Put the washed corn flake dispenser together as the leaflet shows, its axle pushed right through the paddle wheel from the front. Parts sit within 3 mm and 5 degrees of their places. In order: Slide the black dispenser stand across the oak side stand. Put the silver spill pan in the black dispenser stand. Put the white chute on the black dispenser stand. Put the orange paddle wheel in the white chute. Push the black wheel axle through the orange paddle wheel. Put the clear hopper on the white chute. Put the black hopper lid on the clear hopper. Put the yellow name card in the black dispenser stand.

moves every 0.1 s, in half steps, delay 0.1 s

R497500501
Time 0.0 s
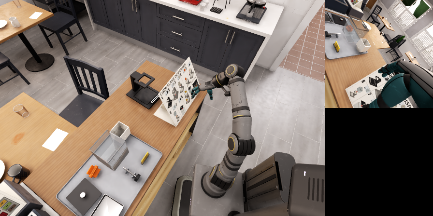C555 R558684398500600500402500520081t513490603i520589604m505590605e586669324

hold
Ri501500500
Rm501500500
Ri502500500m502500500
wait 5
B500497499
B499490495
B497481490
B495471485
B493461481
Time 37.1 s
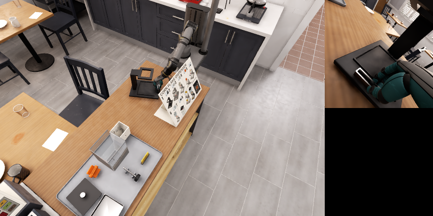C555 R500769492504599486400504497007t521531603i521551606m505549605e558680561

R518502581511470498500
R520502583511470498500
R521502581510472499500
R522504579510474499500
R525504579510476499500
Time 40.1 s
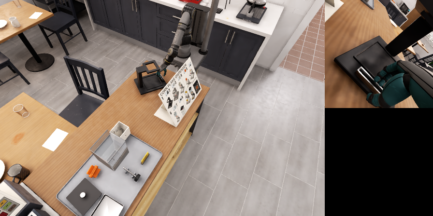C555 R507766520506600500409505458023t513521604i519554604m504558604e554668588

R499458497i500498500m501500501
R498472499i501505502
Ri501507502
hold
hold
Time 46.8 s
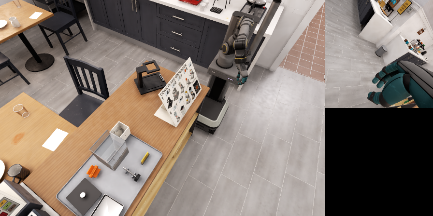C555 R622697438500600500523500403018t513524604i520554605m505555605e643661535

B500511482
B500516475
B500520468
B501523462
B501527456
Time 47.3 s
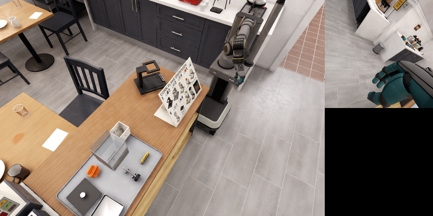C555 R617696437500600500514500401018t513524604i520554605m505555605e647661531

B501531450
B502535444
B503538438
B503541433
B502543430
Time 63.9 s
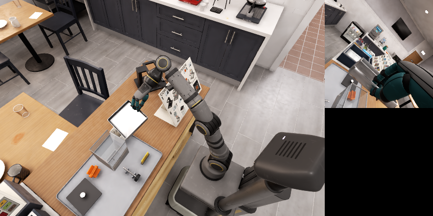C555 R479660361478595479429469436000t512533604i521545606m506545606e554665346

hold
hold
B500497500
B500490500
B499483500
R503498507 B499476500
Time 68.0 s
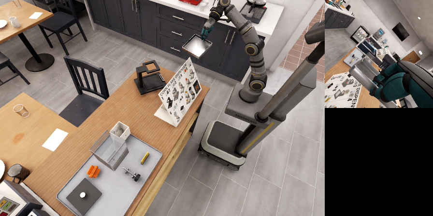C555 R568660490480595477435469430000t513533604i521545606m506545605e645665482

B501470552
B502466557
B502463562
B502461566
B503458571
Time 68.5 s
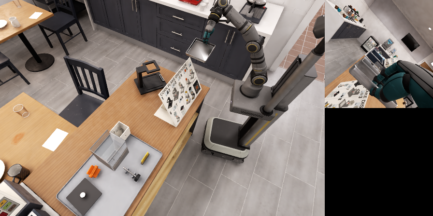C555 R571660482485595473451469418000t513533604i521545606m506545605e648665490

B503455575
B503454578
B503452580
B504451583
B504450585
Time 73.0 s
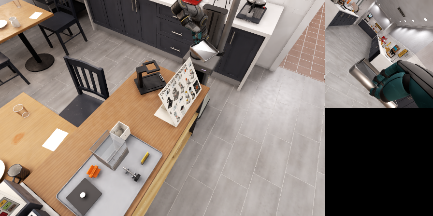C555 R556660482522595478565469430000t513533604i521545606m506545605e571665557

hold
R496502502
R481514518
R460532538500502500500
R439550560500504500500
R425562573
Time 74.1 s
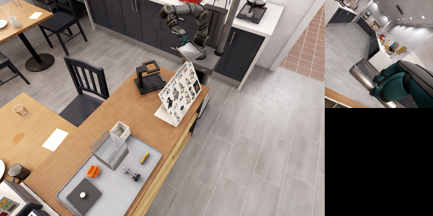C555 R536678503521595476561468428000t513533604i521545606m506545605e573660569

R420574589501506498500
R422572590501506498500t501507498i498494497m499495497
R423572591501506498500
R424572594502508501500
R427572596502508501500
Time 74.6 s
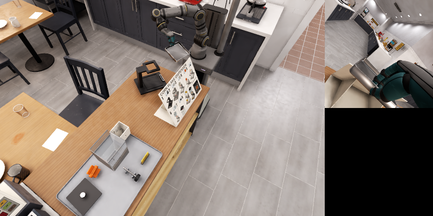C555 R519694523521595475558468425000t513532604i520545605m505545605e567662570

R427574596500508500500
R430574595500506500500
R433574597500508500500
R435574599500508500500e440530522
R439576599500508500500e440530537
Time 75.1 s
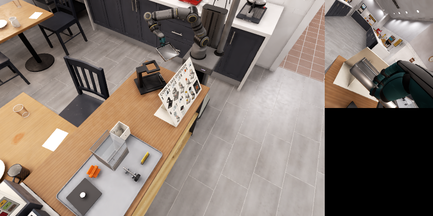C555 R504710543519595474553468422000t513532604i520545605m505545605e555667572

R442578598500508500500e440534544
R450586594500510500500e445536547
R455594578500510500500e448540540
R464596529500510500500
R473594472500510500500
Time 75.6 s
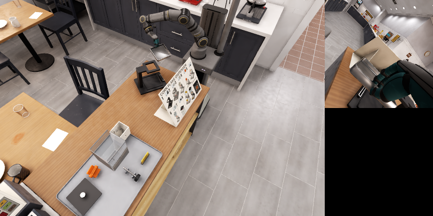C555 R493728563517595472548467418000t513532604i520545605m505545605e543675580

R477584418502512501500
R478570392502512501500
R472558379500512500500
R467554375500512500500
R463550375500512500500
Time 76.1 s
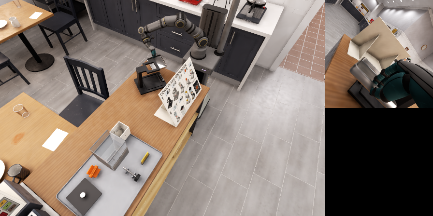C555 R487745545516595472541468415000t513532604i520545605m505545605e538682574

R462548379499512502500t500507498i499495499
R466540396497510501500
R470530418497510501500
R481518449
hold
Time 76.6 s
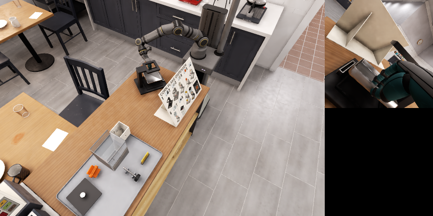C555 R479755524514595470535467412000t512532604i520545606m505545605e533691568

hold
hold
hold
R501504498501500498500
R504512498502502497500
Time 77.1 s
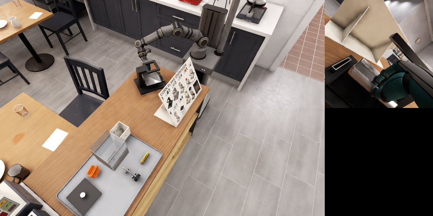C555 R479755522513594470534467412000t512532604i520545606m505545605e533691567

R505518496505502496500
R505522496
R503522495502500497500
R502524497501500498500
R501522498504500501500
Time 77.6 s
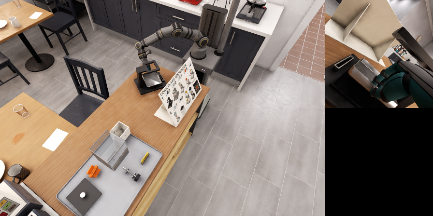C555 R480760521515595472532469411000t512532604i520545606m505545605e532693566

R500520500508500503500
R499520502511500505500t502507498i499495498
R498520503513500506500
R498522503514500507500
R498522503514500507500e508500481
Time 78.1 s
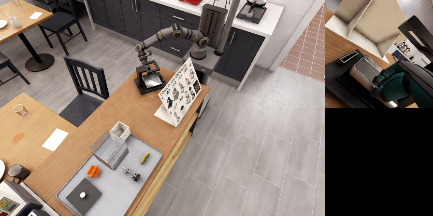C555 R479764521513597479533476409000t512532604i521544605m505545605e533694564

R499520502513500506500
R500516500511500505500
hold
hold
hold
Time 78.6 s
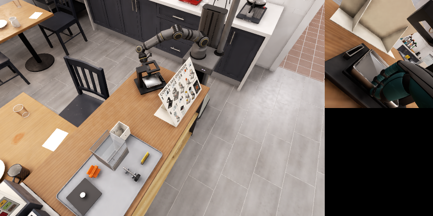C555 R479768522509599486534484407000t512532605i521543605m505544605e533694562

Rt501506498i499498499m500497499
Rt500502500i500499500m500499500
Rt500499500i500501500m500501500
Rt500499500i500501500
Rt500498500i500502500m500502500
Rt500498500i500503500m500503500
Rt500495500i500507500m500506500
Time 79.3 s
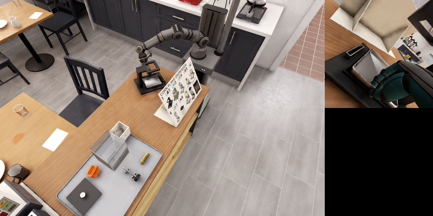C555 R479768522509599487534484407003t512530605i521545605m505546605e533694562

hold
Rt501497500m500504500
hold
R500498500
R501482503i499501500
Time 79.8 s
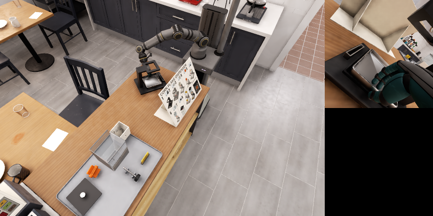C555 R479768522509599487534484407014t513526605i521552605m505552605e533694562

R499464504
R493452517
R487452530
R483460537
R485472533
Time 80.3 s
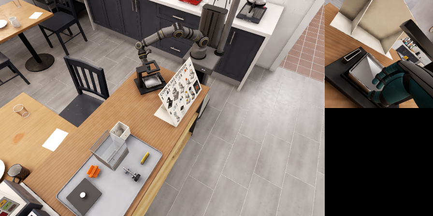C555 R477760526509599487534484407014t513526605i520553605m505552605e534691564

R488482521
hold
hold
hold
hold
R496478517t500495500i500505500m500505500
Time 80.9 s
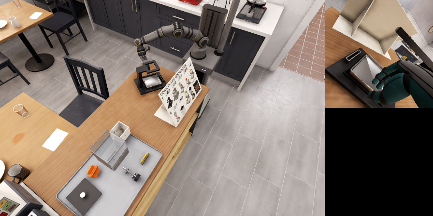C555 R476758529509599487534484407014t513526605i520553605m505552605e534691565

R491452535500502500500t500490500i500511500m500511500
R488420554t500485500i500515500m500516500
R492398559502504501500t500482500i500517500m500518500
R501382553502506501500t500481500i500518500m500518500
R516376537502506501500t500481499i500518500m500518500
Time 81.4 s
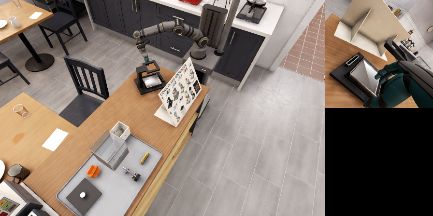C555 R475741539508599487532485406055t513506605i520573606m505574605e536685570

R534378510502508501500t500483498i500513499m500516500
R553386482503510499500i500509498
R569398454503512499500t500495499
R577412434503514499500
R581428417502516501500
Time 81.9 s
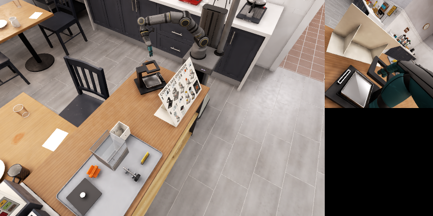C555 R485718535506599488524487404081t513489603i520585606m505589605e551670571

R582438408502516501500
R581446403502518501500
R579450399503520499500
R577454395503522499500
R572454394504524501500
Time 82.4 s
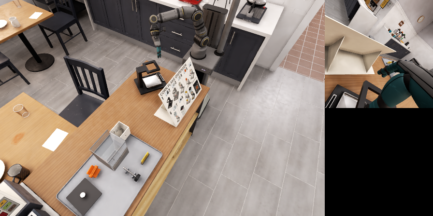C555 R502706514504599489511489401081t513490603i520585606m505589605e568661571

R569454392503524502500
R564452396503526502500
R552454410502522501500
R536460430502520501500
R520474456
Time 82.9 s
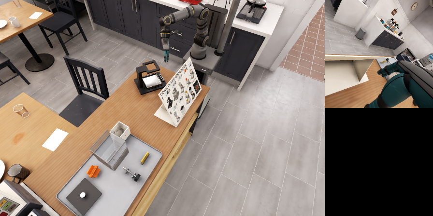C555 R515697493502600492494492401081t513490603i520585606m505589605e575660570

hold
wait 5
R497500501
hold
R497500501
hold
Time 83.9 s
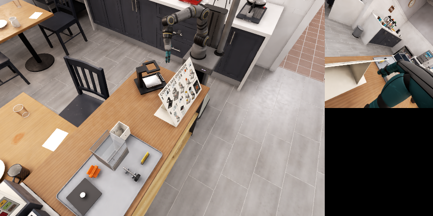C555 R516695491501600492491492401081t513490603i520585606m505589605e575660569

hold
B500503500
B499512499
B498525498
B497537497
B496548497
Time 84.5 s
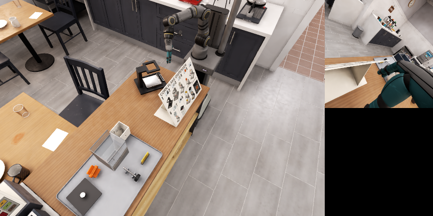C555 R521695488501600492491492401081t513490603i520585606m505589605e583660565

B496556496
R503500499 B496562495
B495564495
B495564495
B496560495
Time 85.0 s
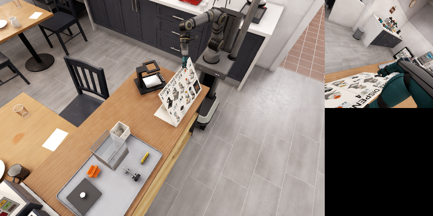C555 R548695475501600492489492401081t513490603i520585606m505589605e612660551

B496553496
B496544497
B497533498
B499520498
B500508498
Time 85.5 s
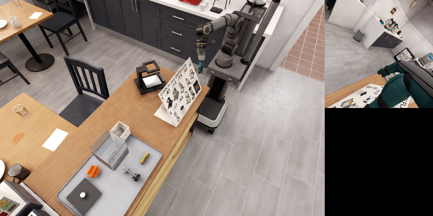C555 R568695465501600492488492401081t513490603i520585606m505589605e630660542

B500503496
B500505490
B500510483
B500515476
B500518469
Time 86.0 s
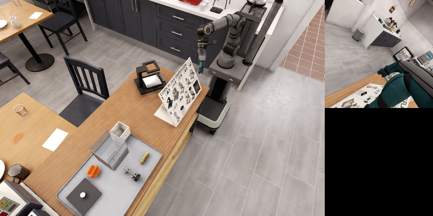C555 R567695467501600492484492402081t513490603i520585606m505589605e633660541

B501522462
B501525457
B501529451
B502532445
B502535440
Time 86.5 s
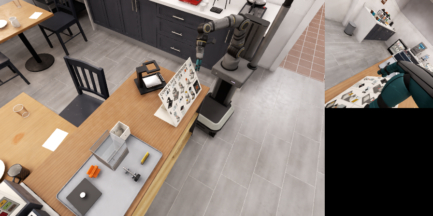C555 R563695474499600492469492405081t513490603i520585606m505589605e639660536

B502538435
B503541431
B503543427
B503544423
B503546420
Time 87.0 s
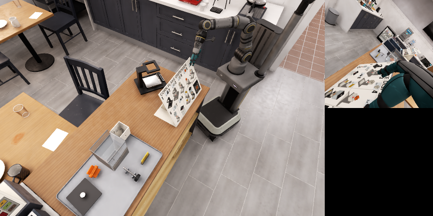C555 R559695485497600492446492416081t513490603i520585606m505589605e648660526

B504548418
B504549416
B504550415
B504550414
B504550414
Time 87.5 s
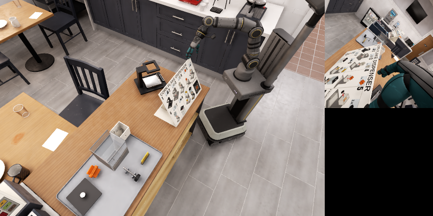C555 R557695501495600493423492437081t513490603i520585606m505589605e655660512

B504550414
B504550415
B503549416
B503548418
B503547420
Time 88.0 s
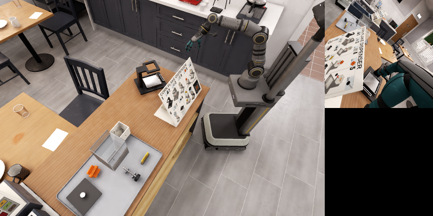C555 R561695516493600495407492464081t513490603i520585606m505589605e658660497

B503545424
B503542427
B503540431
B503538435
B502535440
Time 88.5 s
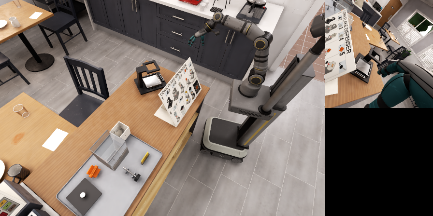C555 R568695528492600497401492490081t513490603i520585606m505589605e656660483

B501532445
B501529451
B501525457
B501522463
B501518469
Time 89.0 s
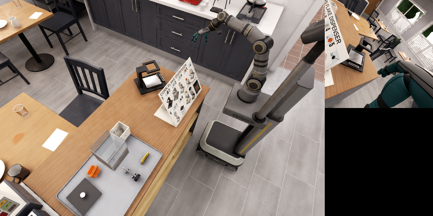C555 R575695535492600499401492509081t513490603i520585606m505589605e653660475

B500514476
B500510483
B500506489
hold
hold
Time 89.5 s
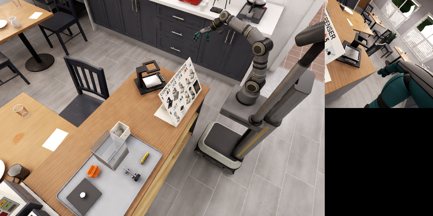C555 R577695537492600500402492516081t513490603i520585606m505589605e652660472

hold
hold
hold
B500502500
B500507500
B500515501
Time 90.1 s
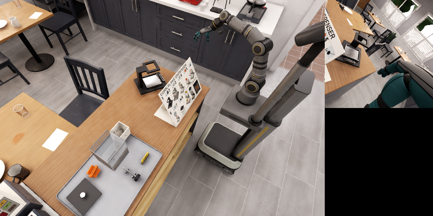C555 R577695537492600499402492516081t513490603i520585606m505589605e651660471

B500523501
B500530501
B500537502
B499544503
B499550503
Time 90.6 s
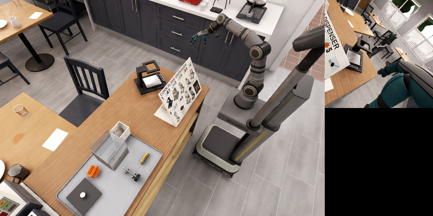C555 R568695524492600499402492515081t513490603i520585606m505589605e641660457

B500555503
B500559503
B500564503
B499567503
B499570504
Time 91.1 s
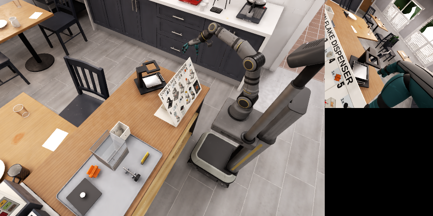C555 R550695497492600499401492514081t513490603i520585606m505589605e623660430

B499572504
B500573504
B500573504
B499573504
B499571503
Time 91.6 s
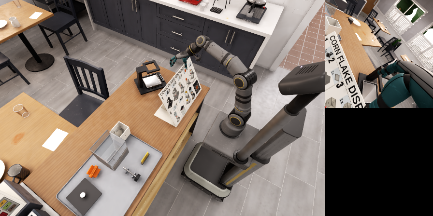C555 R527695463492600499401492513081t513490603i520585606m505589605e602660397

B500569503
B500566504
B499562504
B499558503
B500553502
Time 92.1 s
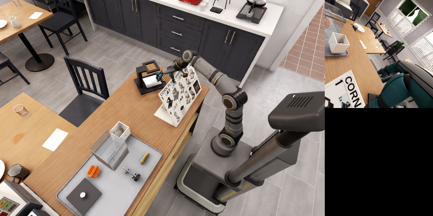C555 R508695431492600499401492512081t513490603i520585606m505589605e583660367

B500547502
B500540502
B500534502
B500527502
B500519501
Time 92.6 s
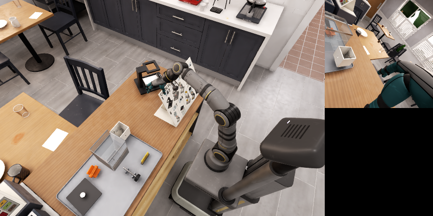C555 R495695411492600499401492511081t513490603i520585606m505589605e572660350

B500512500
hold
hold
hold
hold
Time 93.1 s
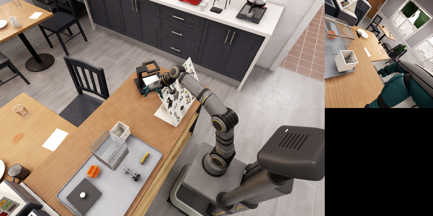C555 R493695408492600499401492511081t513490603i520585606m505589605e571660347

hold
R478514490500506500500
R455532477501510498500
R429550463501516496500
R411562453501520496500
